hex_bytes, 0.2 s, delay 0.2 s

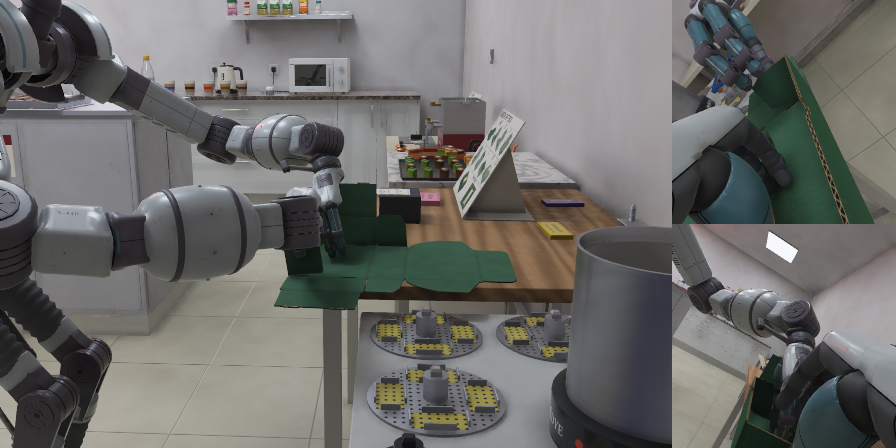R -69 357 1300, 3 75 66, 13 -66 74, 45, tips 22 25 154, 30 90 154, 6 90 155. L -6 417 1449, 22 97 -3, -1 3 100, 44, tips 21 -26 153, 30 -89 155, 6 -90 154. Base. Camera 492, 0 25 97, 100 1 0

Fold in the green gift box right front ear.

8438858C1804884862A3D7FA80E7FE8008008008008008008028057FE800800800A14800800800800800800800800800800800800
